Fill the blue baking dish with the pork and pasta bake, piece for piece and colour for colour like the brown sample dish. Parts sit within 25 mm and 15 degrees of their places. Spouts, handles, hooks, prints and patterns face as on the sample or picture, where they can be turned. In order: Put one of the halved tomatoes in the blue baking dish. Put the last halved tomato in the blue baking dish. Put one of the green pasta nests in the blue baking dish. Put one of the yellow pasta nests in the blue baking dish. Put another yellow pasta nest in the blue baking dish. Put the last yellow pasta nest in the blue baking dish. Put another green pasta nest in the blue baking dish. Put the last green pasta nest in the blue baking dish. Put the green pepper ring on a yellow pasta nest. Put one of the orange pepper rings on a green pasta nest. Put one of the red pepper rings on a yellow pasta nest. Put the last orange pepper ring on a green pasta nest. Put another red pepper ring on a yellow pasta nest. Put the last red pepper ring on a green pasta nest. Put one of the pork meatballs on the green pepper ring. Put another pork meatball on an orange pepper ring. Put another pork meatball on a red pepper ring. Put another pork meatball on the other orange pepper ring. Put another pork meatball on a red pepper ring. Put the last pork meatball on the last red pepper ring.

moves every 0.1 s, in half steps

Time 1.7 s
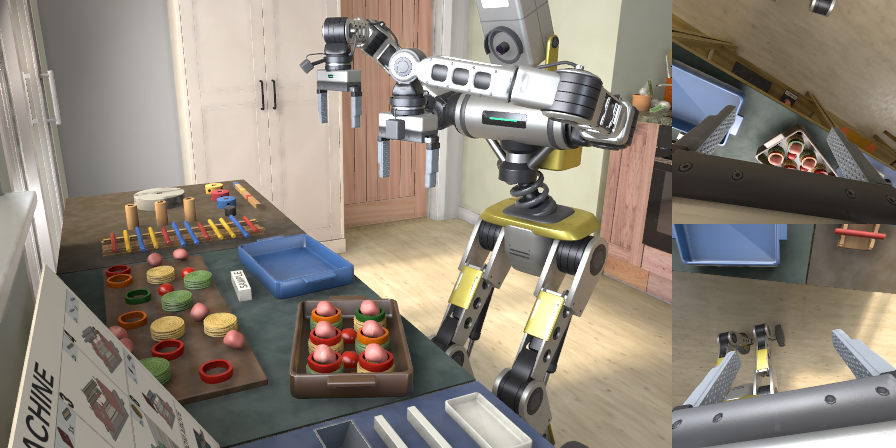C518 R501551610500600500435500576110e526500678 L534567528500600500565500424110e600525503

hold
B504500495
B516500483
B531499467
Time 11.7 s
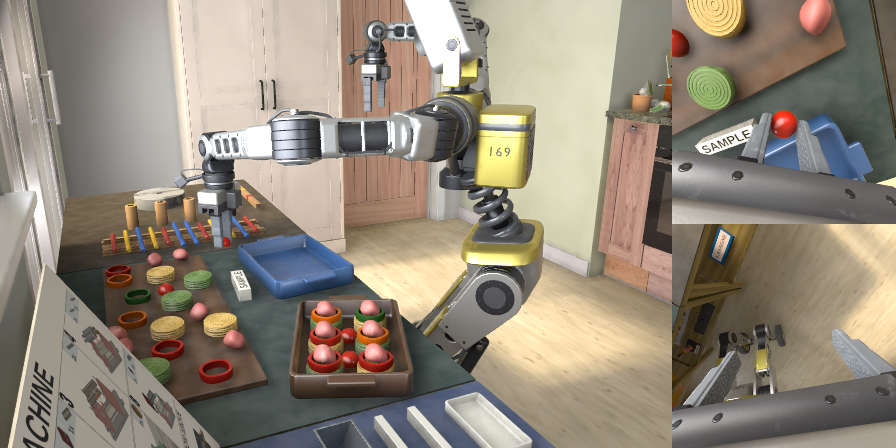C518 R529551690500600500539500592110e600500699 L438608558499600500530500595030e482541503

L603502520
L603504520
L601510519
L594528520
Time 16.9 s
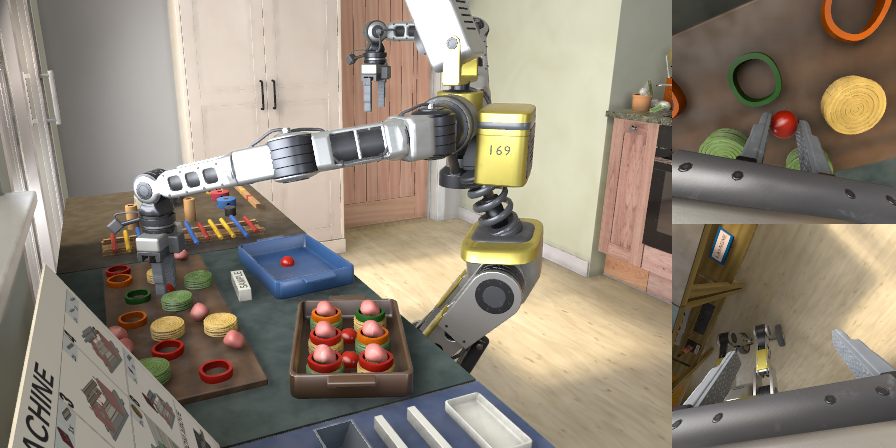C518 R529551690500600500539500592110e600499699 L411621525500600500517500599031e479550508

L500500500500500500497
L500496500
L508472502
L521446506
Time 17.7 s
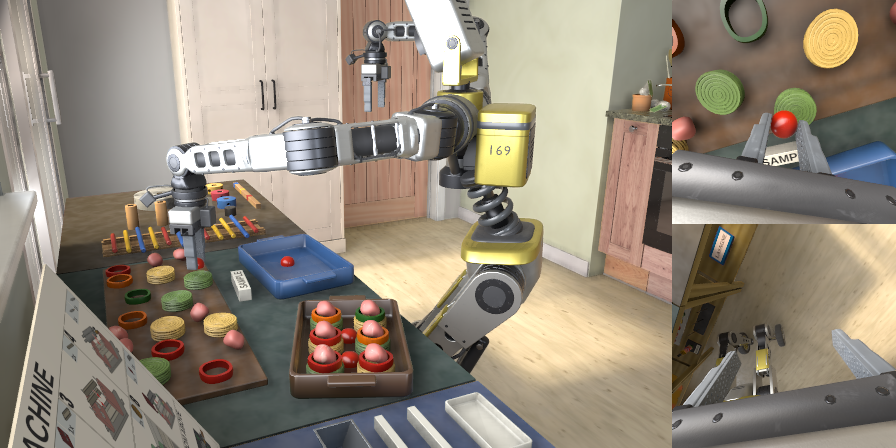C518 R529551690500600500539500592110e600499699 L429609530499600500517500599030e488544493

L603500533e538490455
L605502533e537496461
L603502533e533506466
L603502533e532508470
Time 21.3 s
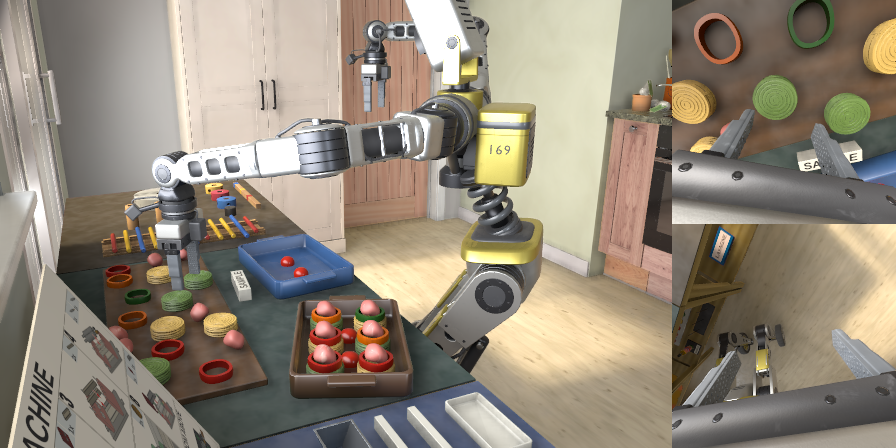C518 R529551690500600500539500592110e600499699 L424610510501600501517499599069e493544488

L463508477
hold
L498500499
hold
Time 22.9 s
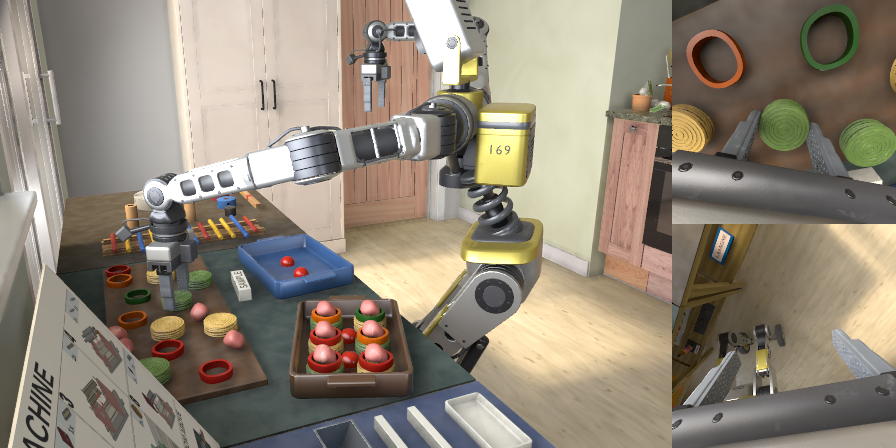C518 R529551690500600500539500592110e600499699 L421620508500600500517500599055e489547492

L500500500500500500497
L502496501
L507472506500498500500
L517446513500496500500
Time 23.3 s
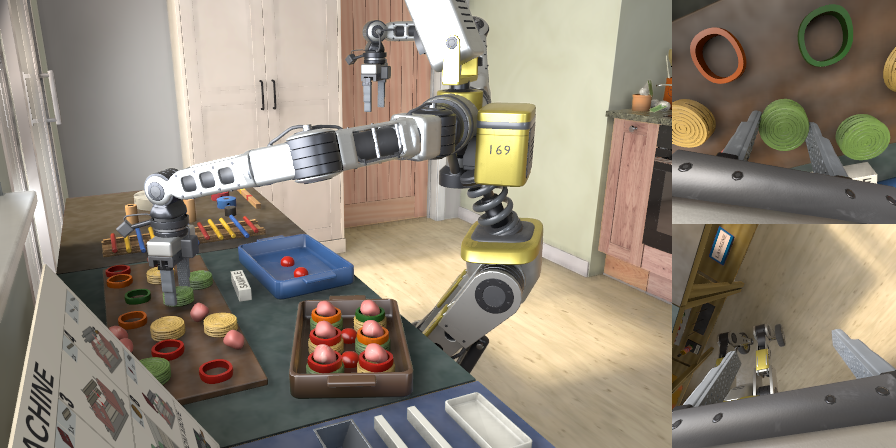C518 R529551690500600500539500592110e600499699 L422616509500600500516500599053e490546491

L538444532500490500500
L562456552500486500500
L575476562500484500500
L581490566501482498500
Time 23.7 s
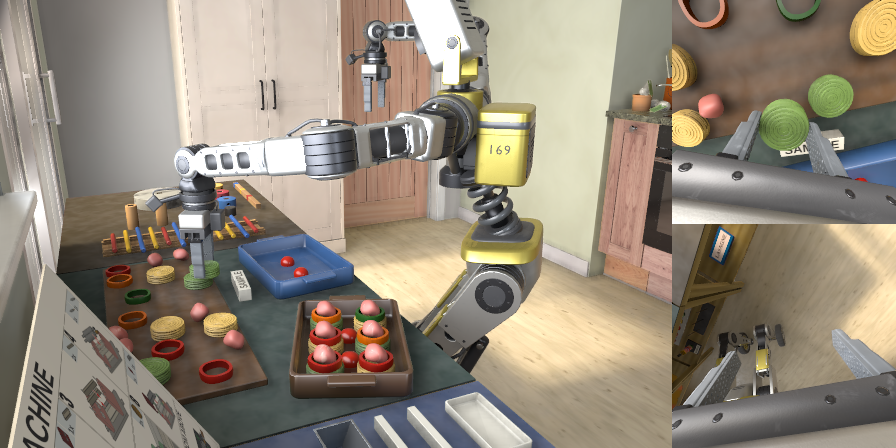C518 R529551690500600500539500592110e600499699 L433608518499600499507501600053e496544485

L583500566501482498500
L582500568501482498500e516496488
L582500568502482499500e511494493
L580500568502482499500
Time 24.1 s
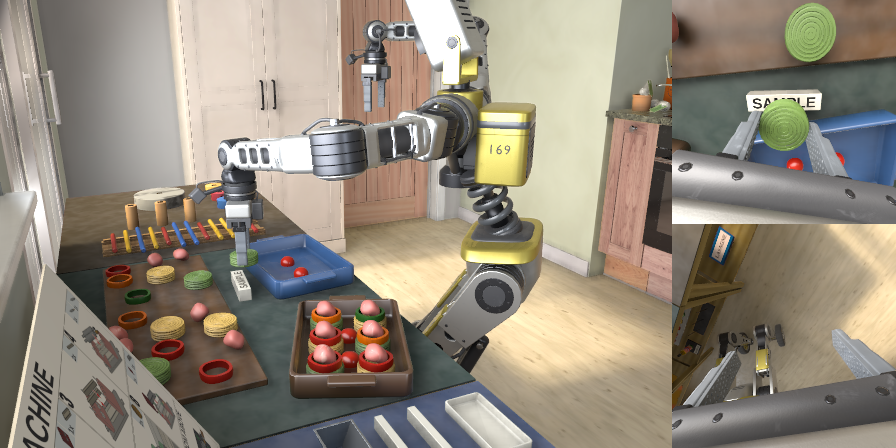C518 R529551690500600500539500592110e600499699 L453608535499600500492500600053e500543481

L583502566501482498500
L583502566500482500500
L582502568500482500500
L580506568501482498500
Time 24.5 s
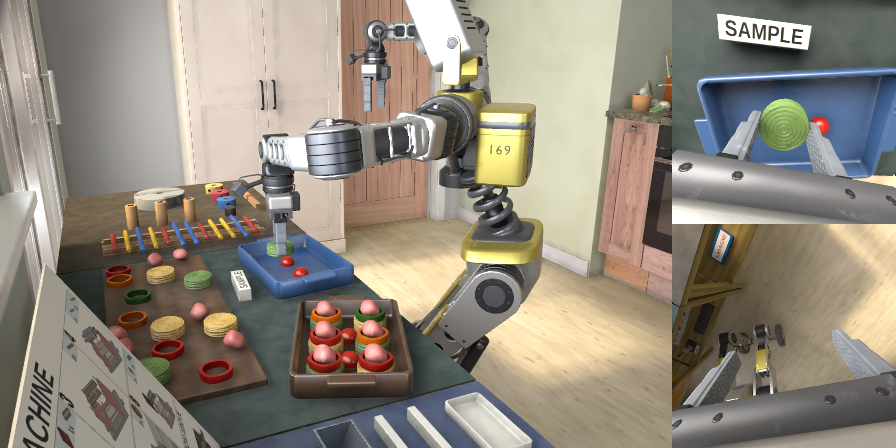C518 R529551690500600500539500592110e600499699 L470608550499600500479500598053e498543483

L577520565501482498500e468496530
L569536556501482498500e464500535
L547548539500488500500
L527552521500494500500
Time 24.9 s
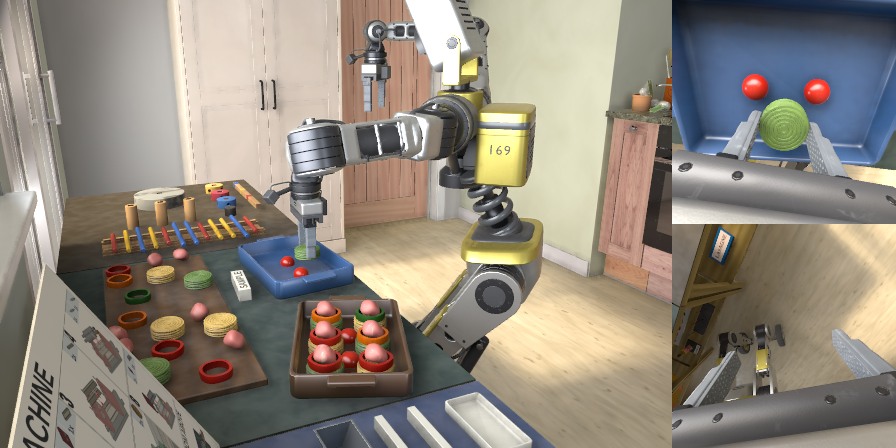C518 R529551690500600500539500592110e600499699 L482617560499600499469500595053e491544490

L510542507
L501528502
hold
L500504500
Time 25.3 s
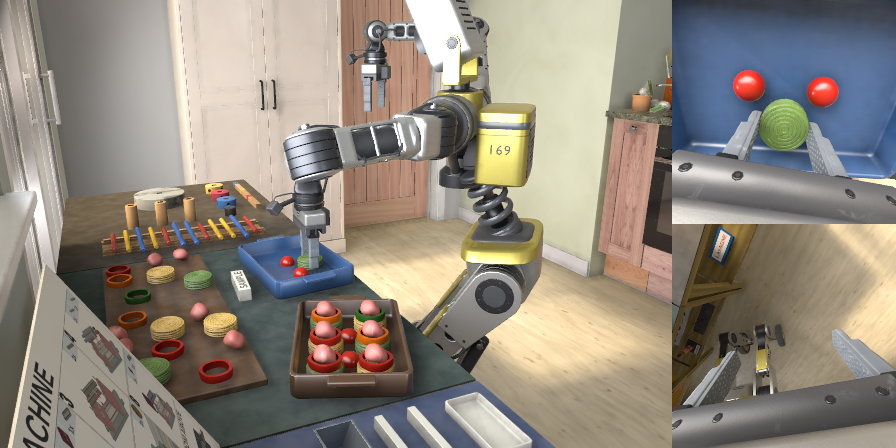C518 R529551690500600500539500592110e600499699 L483621561500600499469500595053e489546492

hold
hold
L500502500502500499516
hold
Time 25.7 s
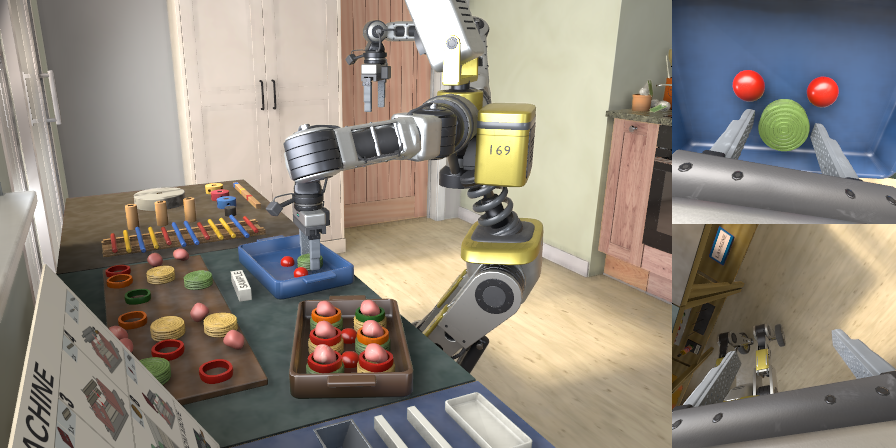C518 R529551690500600500539500592110e600499699 L483622561500600500469500595069e489546492

L501500498500500500500
hold
hold
hold
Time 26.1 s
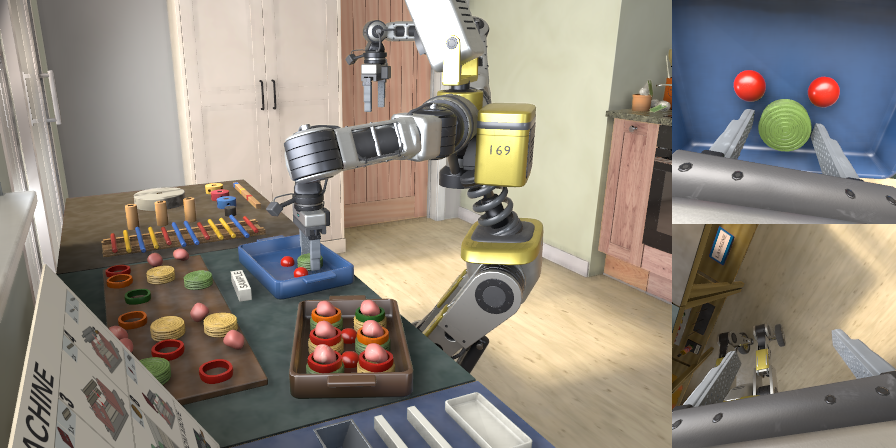C518 R529551690500600500539500592110e600499699 L483622560500600500469500595069e490546491

L488470499
L473444494500498500500
L443444487499496502500
L414460481499496504500
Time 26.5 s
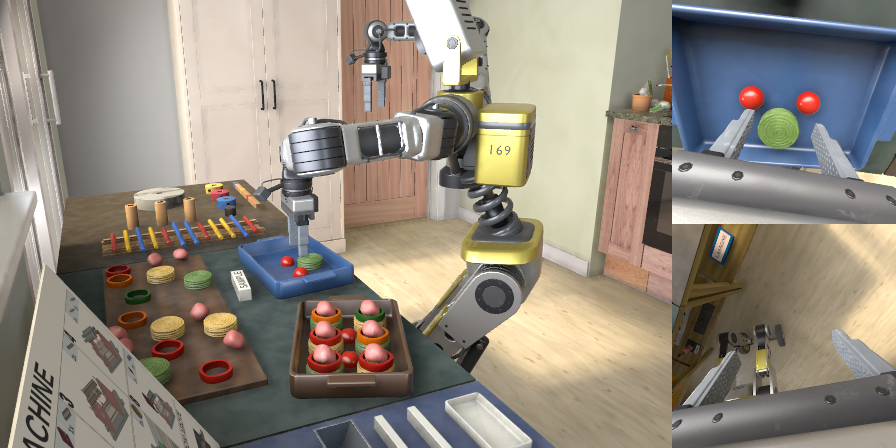C518 R529551690500600500539500592110e600499699 L477613559499600500467500595069e491544490

L396478478499494504500e496488505
L392492476499494504500e490492514
L393500474499494504500e487494517
L393500474499496504500
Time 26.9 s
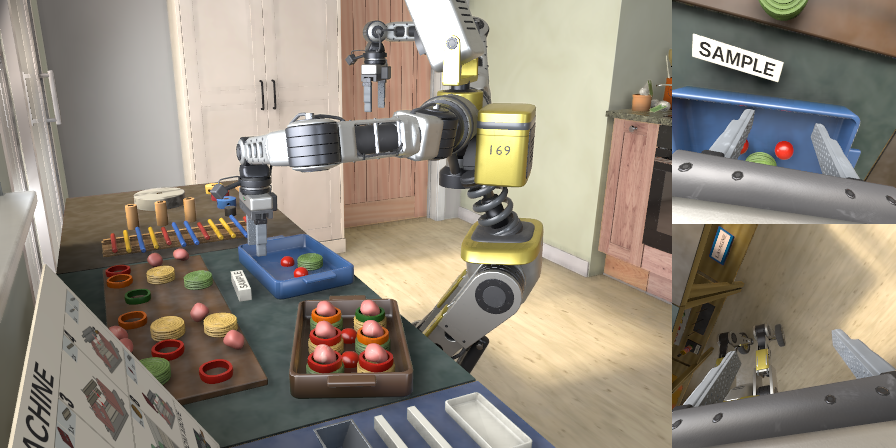C518 R529551690500600500539500592110e600499699 L451610553497600499463500593069e490542492

L390498476499496504500
L390500476497494503500
L390502476497494503500
L392502476499494504500
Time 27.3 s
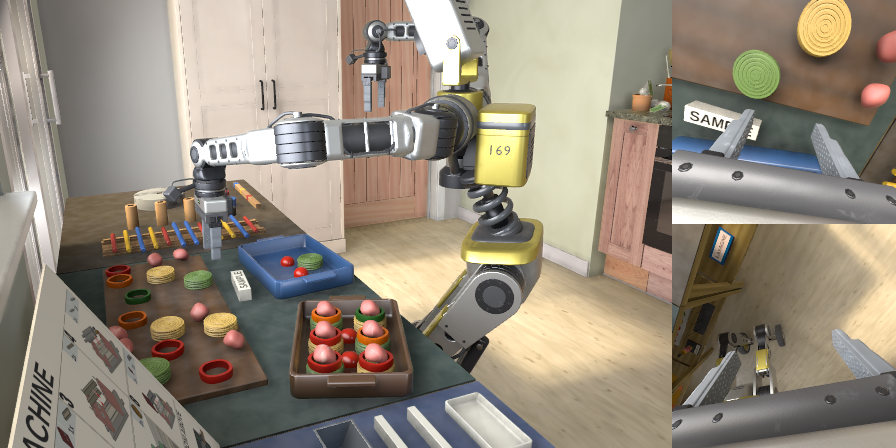C518 R529551690500600500539500592110e600499699 L428610547495600498459500591069e484542499

L390500476498494506500
L392502476498496506500
L406504480499496504500
L425508484499496504500
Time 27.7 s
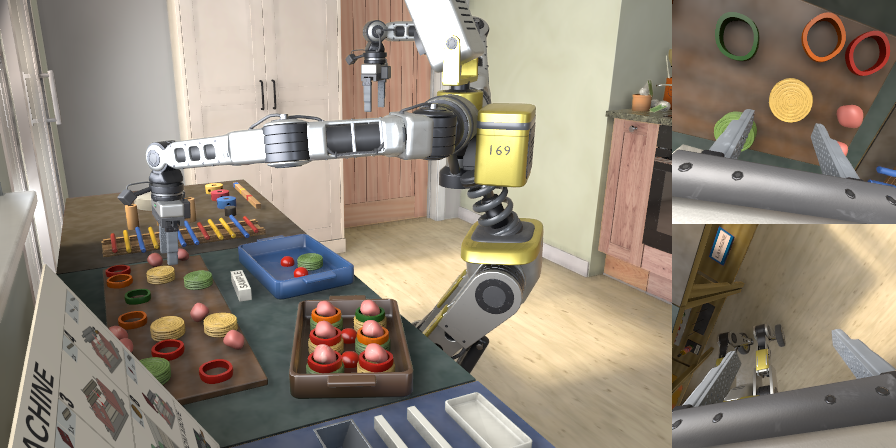C518 R529551690500600500539500592110e600499699 L407610542493600497456500590069e477545514

L457508491
hold
hold
L500500500
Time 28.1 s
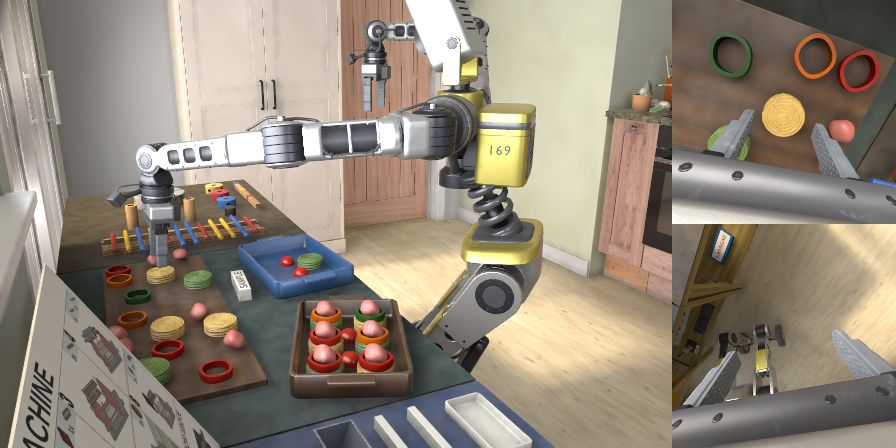C518 R529551690500600500539500592110e600499699 L403611541492600497456500590069e475546520

L500504500498500499497
L500528500500500500496
L502550501500500500497
L502544501
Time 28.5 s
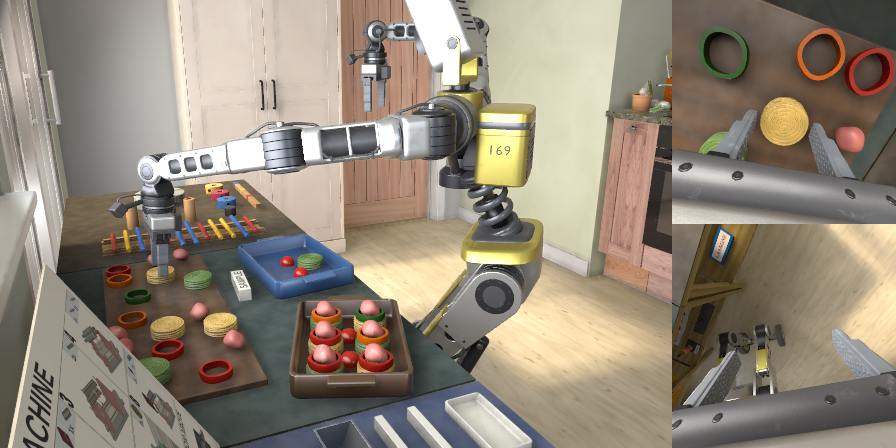C518 R529551690500600500539500592110e600499699 L404618541492600496456500590063e475549520

L499526502500500500497
L500510500
L500504500500500500497
hold
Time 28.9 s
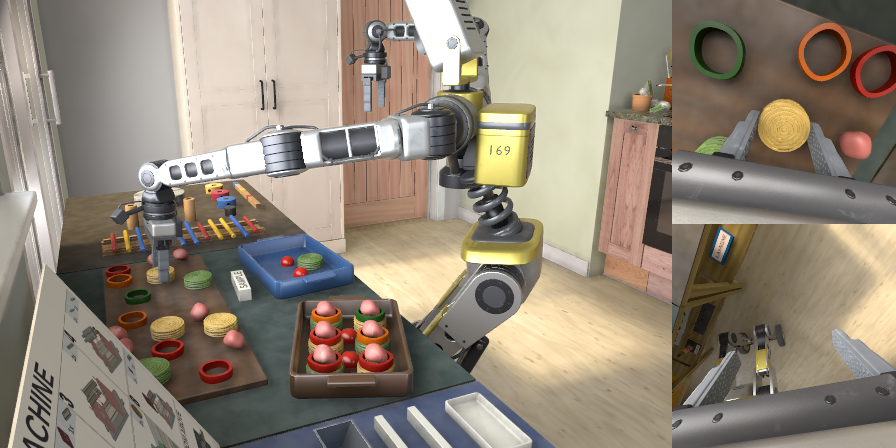C518 R529551690500600500539500592110e600499699 L403620541492600496456500590058e475551521

L500500500500500500497
hold
hold
L500500500500500500497
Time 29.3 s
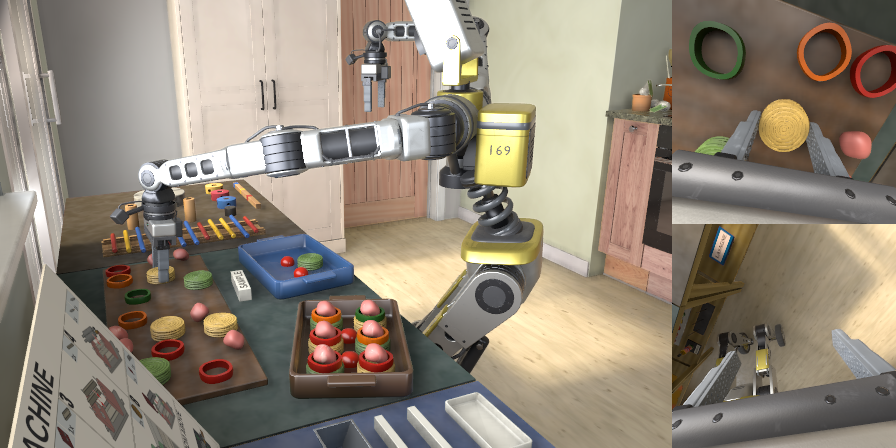C518 R529551690500600500539500592110e600499699 L403620541492600496456500590054e475551521

hold
L502494501
L510470501
L522444502
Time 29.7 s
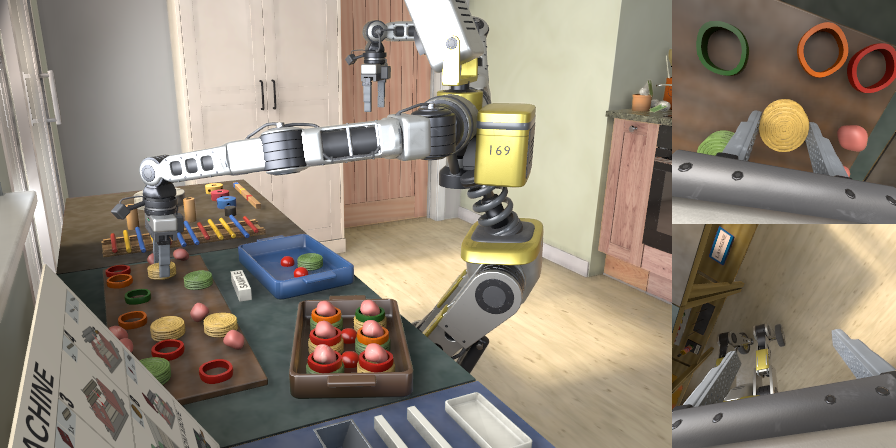C518 R529551690500600500539500592110e600499699 L405616542492600496456500590054e475549519

Re502500501 L550444507e521456437
L578458511
L599478513
L608492515
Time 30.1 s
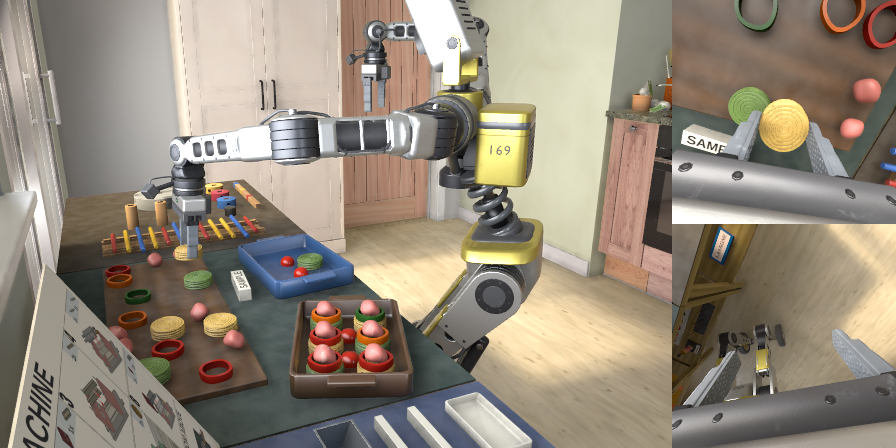C518 R529551690500600500539500592110e600499699 L422608544492600496456500590054e481542504

L610500516
L609500518
L612500517
L612502517
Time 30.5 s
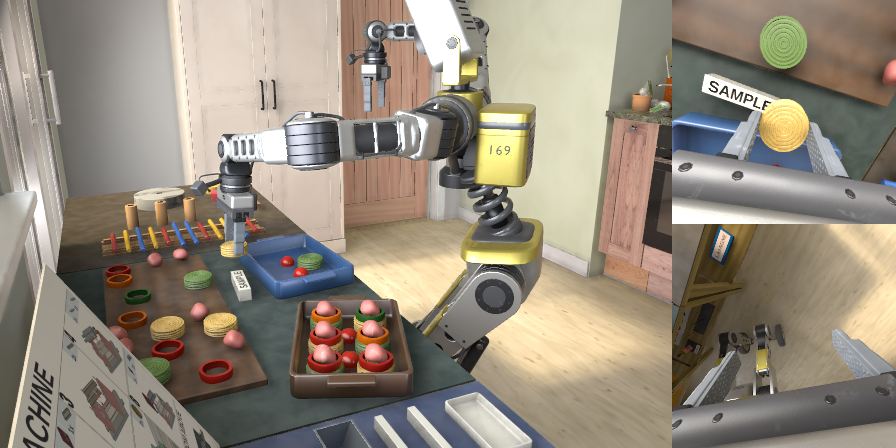C518 R529551690500600500539500592110e600499699 L446608548492600496456500590054e489541492

L606516517
L600532515e519506478
L574548511e507508492
L542554506
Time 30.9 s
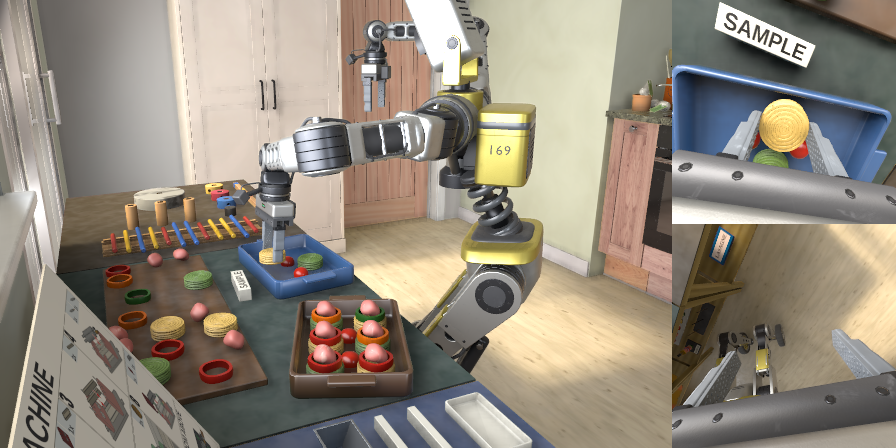C518 R529551690500600500539500592110e600499699 L463614551492600496456500590054e493543488

L518548503
L506534502
L502516501
L500506500
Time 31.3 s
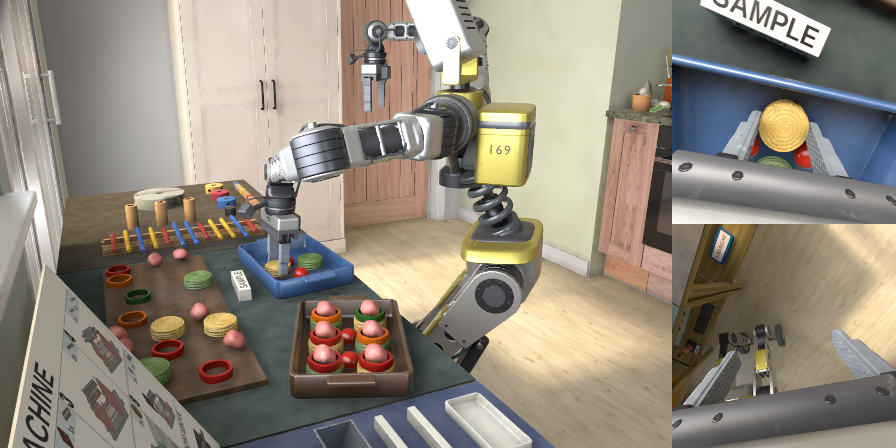C518 R529551690500600500539500592110e600499699 L466621551492600496456500590054e492545488

hold
hold
L500502500500500500516
hold
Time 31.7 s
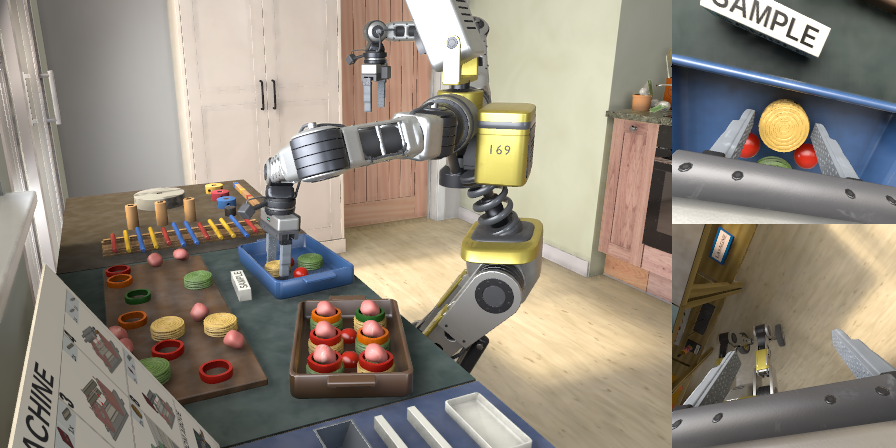C518 R529551690500600500539500592110e600499699 L466622551493600496456500590070e492545488

hold
hold
hold
hold
